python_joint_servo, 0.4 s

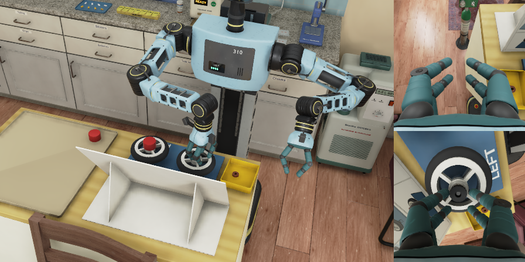R joints 79 11 -77 85 -103 100 96, 467 12 102, 0 -1 -100, -91 42 0, 34, tips 19 -25 131, 19 25 131, -19 24 131, -19 -24 131. L joints -17 74 19 136 54 -70 131, 469 333 141, 65 -1 -76, -1 -100 0, 24, tips 19 20 130, 19 -21 131, -19 -20 131, -19 20 131. Torso joints 690. Base. Camera 1494 293 1112, -73 -21 -64, -31 95 4
right.servo_j([1.370, 0.199, -1.345, 1.478, -1.792, 1.738, 1.672])
right.gripper.move(0.034)
right.move_thumb(0.019, -0.025, 0.131)
right.move_index(0.019, 0.025, 0.131)
right.move_middle(-0.019, 0.024, 0.131)
right.move_ring(-0.019, -0.024, 0.131)
left.servo_j([-0.302, 1.287, 0.324, 2.369, 0.936, -1.221, 2.293])
left.gripper.move(0.024)
left.move_thumb(0.019, 0.020, 0.130)
left.move_index(0.019, -0.021, 0.131)
left.move_middle(-0.019, -0.020, 0.131)
left.move_ring(-0.019, 0.020, 0.131)
torso.move(0.690)
base.move(0.000, 0.000, 0.000)

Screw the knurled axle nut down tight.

right.servo_j([1.406, 0.239, -1.398, 1.566, -1.733, 1.705, 0.670])
right.move_index(0.019, 0.025, 0.130)
right.move_middle(-0.019, 0.025, 0.131)
right.move_ring(-0.019, -0.025, 0.131)
left.move_ring(-0.019, 0.021, 0.131)
